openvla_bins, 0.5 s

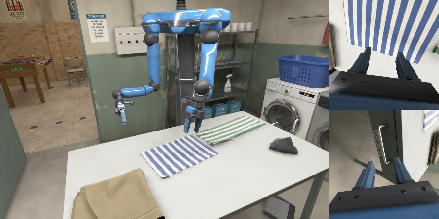R -282 89 1337, 30 90 -33, 26 -41 -88, 46. L 136 105 976, -19 95 25, 83 2 55, 60. Base. Camera 1476, -3 -92 -39

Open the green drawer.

129 147 136 128 128 128 125 129 147 136 128 128 128 163 128 128 128
